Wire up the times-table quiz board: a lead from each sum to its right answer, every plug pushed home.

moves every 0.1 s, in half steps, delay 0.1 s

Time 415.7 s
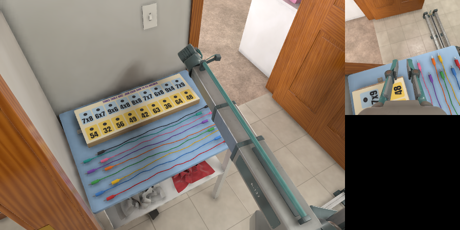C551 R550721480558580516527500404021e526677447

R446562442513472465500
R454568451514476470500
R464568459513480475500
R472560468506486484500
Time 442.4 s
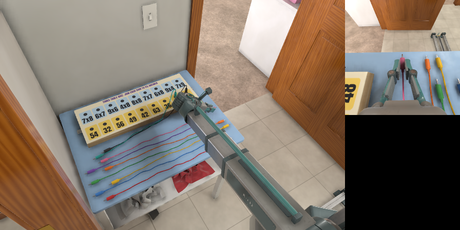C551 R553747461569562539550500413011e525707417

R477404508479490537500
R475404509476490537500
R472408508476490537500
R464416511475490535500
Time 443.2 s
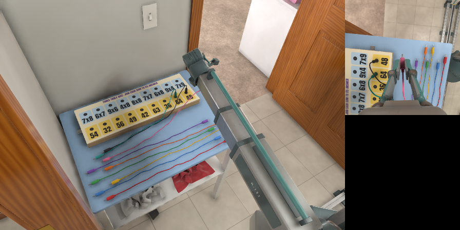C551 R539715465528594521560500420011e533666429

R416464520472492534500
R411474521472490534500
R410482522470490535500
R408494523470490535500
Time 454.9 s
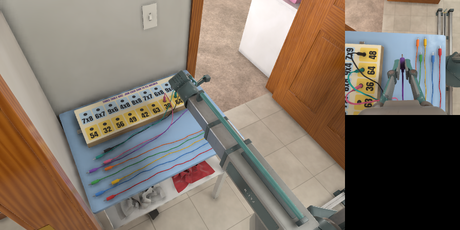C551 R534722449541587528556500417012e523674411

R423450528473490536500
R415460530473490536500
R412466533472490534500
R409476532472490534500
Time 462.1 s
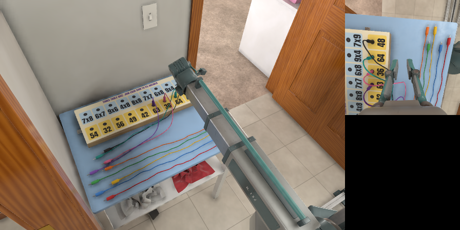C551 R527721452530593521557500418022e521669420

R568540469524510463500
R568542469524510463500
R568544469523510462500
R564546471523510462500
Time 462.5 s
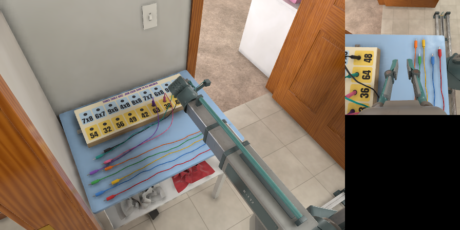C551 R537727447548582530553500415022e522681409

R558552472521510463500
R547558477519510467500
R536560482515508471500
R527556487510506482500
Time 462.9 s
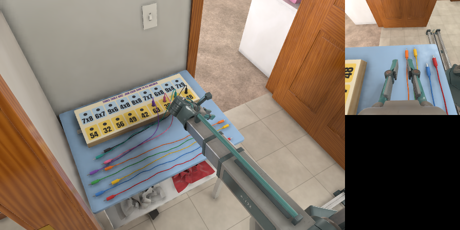C551 R549738442569563536547500412022e523697401

R521546492
R513528494
hold
hold
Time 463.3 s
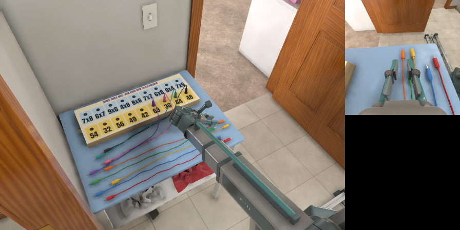C551 R552745441573557537545500411022e523707399

hold
R514508508
R530516517
R547526525
R550530527
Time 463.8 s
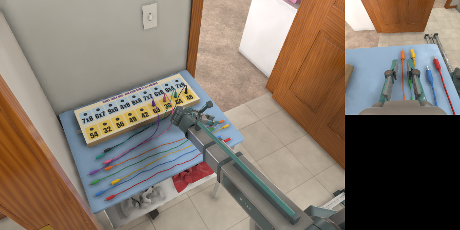C551 R553746441573557537545500411022e525709399

R542528521
R526524512
R510518505
R504514502
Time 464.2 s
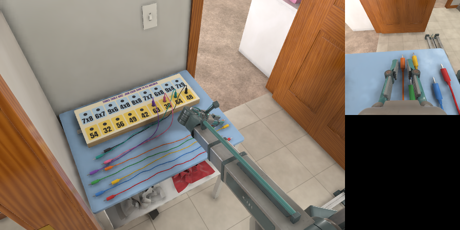C551 R561751445573558537545500411022e531713403

hold
hold
R500502500
R500502500500502500478
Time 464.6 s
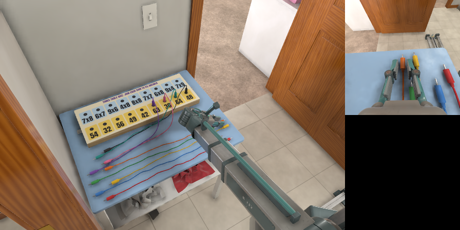C551 R562753446573557537545500411022e532714403

hold
hold
R500502500500500500500
hold
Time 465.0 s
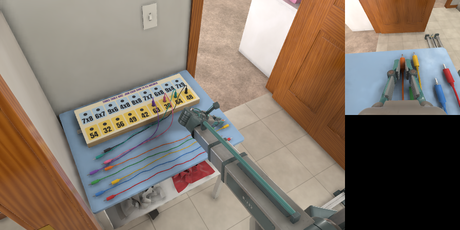C551 R562753446573557536544500410012e531714403

hold
hold
hold
R500480500499500503500
R496454500497498507500
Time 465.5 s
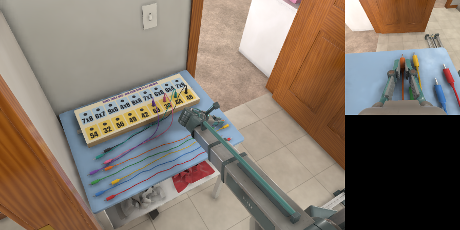C551 R562753446573557536544500410012e531714403

R482420502490494518500
R465398505484492527500
R453386508481490533500
R447384510479490537500
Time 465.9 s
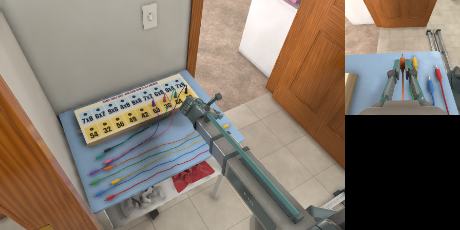C551 R558739446565568535547500412012e533701404

R438390511479490537500
R428400513477488538500
R410420515477488538500
R396438516474488538500
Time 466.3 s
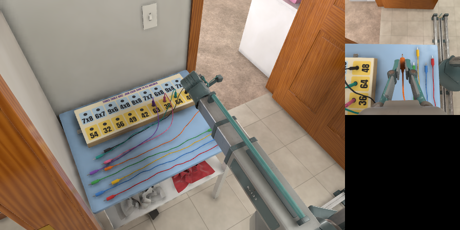C551 R547720448545585528553500415012e533676409

R386454518474490538500
R380462517473490536500
R379468518473490536500
R376474517473490536500
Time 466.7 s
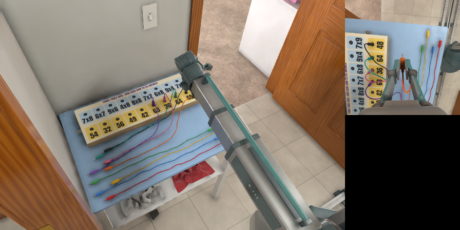C551 R527711451523596516559500419012e526661419

R374484518473490536500
R374494518472490534500
R373500520472488534500
R373504520470488535500
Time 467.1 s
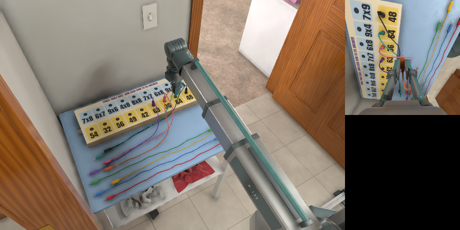C551 R505708455501600501564499423012e517656431

R373506520469490534500
R374510518469490534500
R380522517469490534500
R394540516468490532500
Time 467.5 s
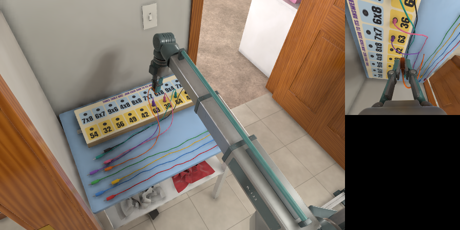C551 R482710458482597482569500428012e506657445

R419570514468490532500
R445594511469490529500
R473604506475492523500
R489600502482496516500
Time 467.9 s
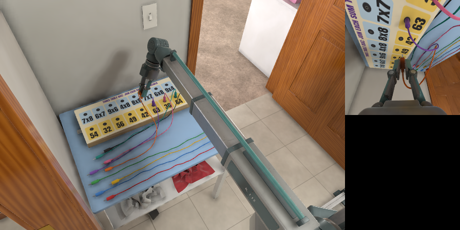C551 R469719460468588465573500432012e499671458

R498582501
R500562500498500504500
R500536500
R500516500500500500500
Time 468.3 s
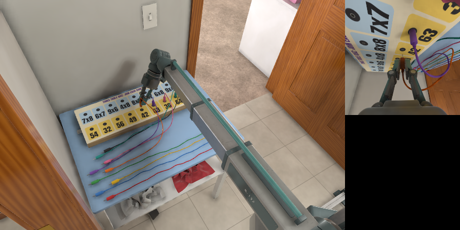C551 R468735461462582457575500433012e501687463

hold
hold
hold
hold
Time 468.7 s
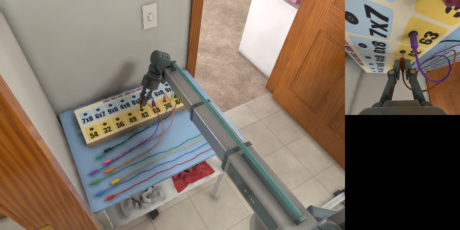C551 R468737461462582457575500433012e501689463

hold
hold
hold
hold
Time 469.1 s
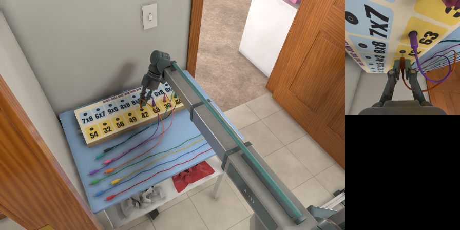C551 R468737461462582457575500433012e501689463

hold
hold
hold
R503504501
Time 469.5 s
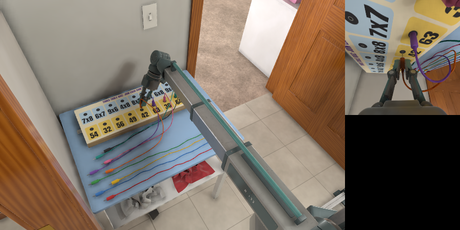C551 R468737461462582457575500433012e501689463

R503510501
R503514501
R502516499
R500518500
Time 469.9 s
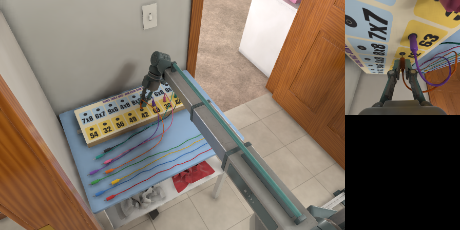C551 R468739461462582457575500433012e501690463

R500522500
R500526500
R500530500
R500530500
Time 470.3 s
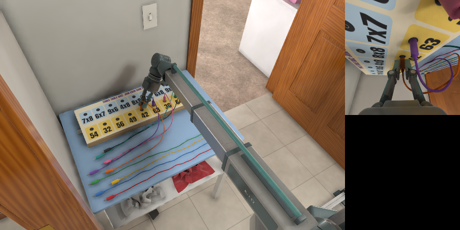C551 R468741461461581457575500433012e501693463

R500532500
R500530500
R500522500
R499512498
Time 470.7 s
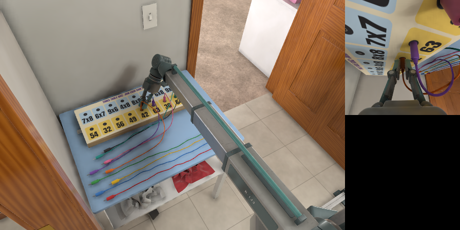C551 R468742461461581457575501433012e502695464

R499502498
R499500498
R499498498
hold
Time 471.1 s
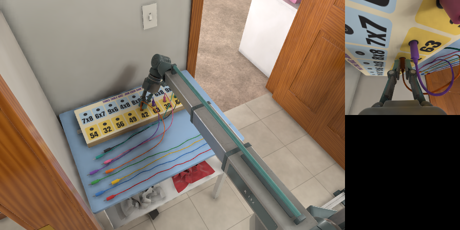C551 R468742461461582457575500433012e501694463

hold
R500498500500500500510
R500498500500500500509
hold
hold
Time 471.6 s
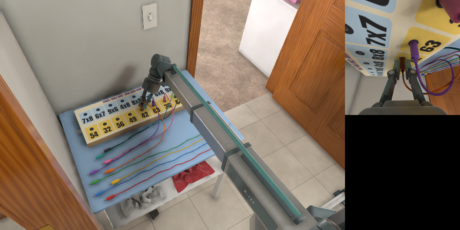C551 R468742461462582457575500433014e501694463

hold
hold
R505490504
R510472512502500499500
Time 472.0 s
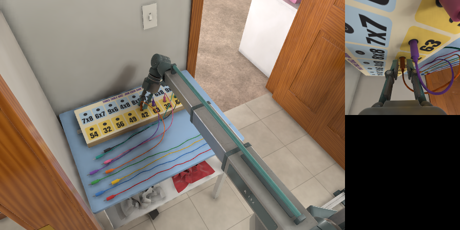C551 R468741461462582457575500433021e501693463

R520450513507502493500
R531432508516506485500
R538422497525508477500
R544420486529508472500
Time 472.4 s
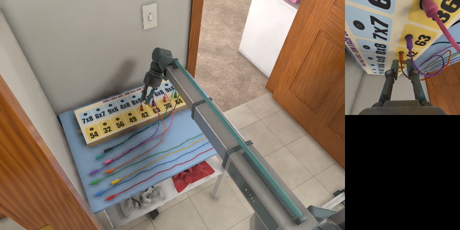C551 R472733463466586463573500432021e503685462

R548430479531508471500
R556444472532510468500
R562460467532510468500
R571476462529510467500
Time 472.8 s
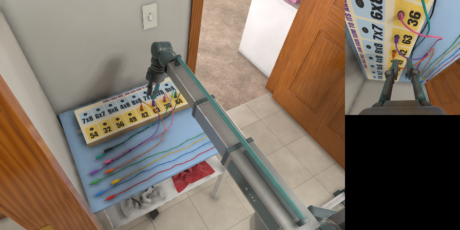C551 R481721459481597482569500428021e503669449

R577488461529510467500
R579496459529510467500
R580498458529508467500
R581498460528508466500
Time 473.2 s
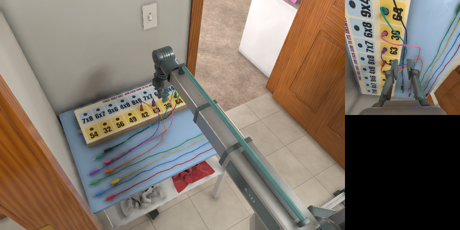C551 R494718452500600500565500424021e506664432

R580502461528510466500
R577508461528510466500
R574518460525510465500
R572528461525510465500
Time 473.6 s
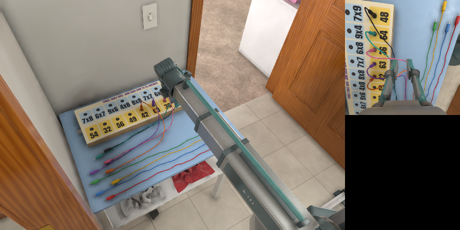C551 R507719445519597515561500421021e509666416

R571536462525510465500
R569540463527508464500
R570542465524508463500
R570542465524510463500
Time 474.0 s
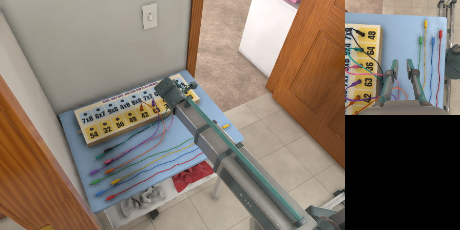C551 R519724438540588527556500417021e511676402

R568546466523510462500
R564550466523510462500
R554554470521508465500
R542560476518508469500
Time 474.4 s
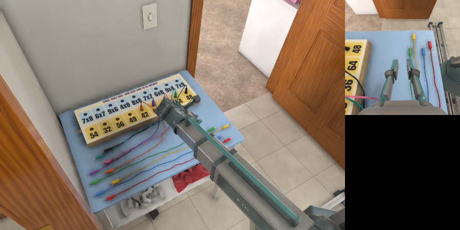C551 R532733432560571536551500414021e512690392

R533558481514506477500
R525552487
R516538492
hold
